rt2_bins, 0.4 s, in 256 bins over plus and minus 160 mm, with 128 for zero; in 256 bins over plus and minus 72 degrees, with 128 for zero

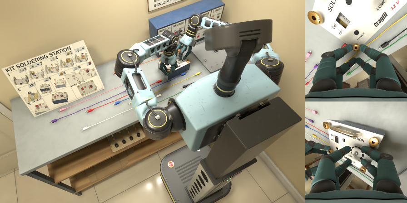R 529 -140 93, -14 48 -87, 25 -83 -50, 23, tips 19 -19 131, 19 20 131, -19 20 131, -19 -19 131. L 462 -19 89, -6 6 -100, -71 -71 0, 12, tips 19 13 131, 19 -14 131, -19 -5 130, -19 6 130. Base. Camera -211 353 963, 51 -20 -84, -43 -90 -5

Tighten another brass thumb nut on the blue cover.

0 128 128 128 128 128 128 149 128 128 128 128 128 128 128 128 128 128 128 128 138 131 128 129 128 53 255 128 133 130 128 121 131 128 121 132 128 135 131 128 128 128
